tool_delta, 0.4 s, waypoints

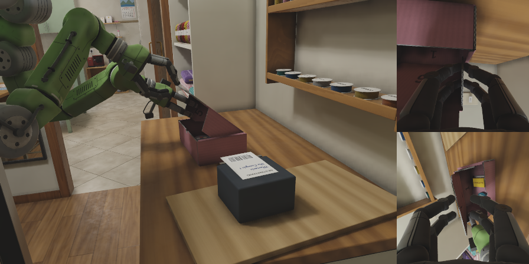R -86 133 798, 74 64 23, -65 76 -1, 27, tips 19 -21 147, 18 22 146, -18 22 147, -18 -22 146. L -38 242 956, 81 53 26, -32 3 95, 0, tips 19 5 146, 18 -7 146, -18 -7 146, -18 6 146. Base. Camera 1193, -2 32 95, 100 6 0

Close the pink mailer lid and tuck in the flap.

R487493532499501479490t500505500i500495500m500495500r500505500 L500500500500500500500t500477486i500529482m500529482r500472483 B500500500
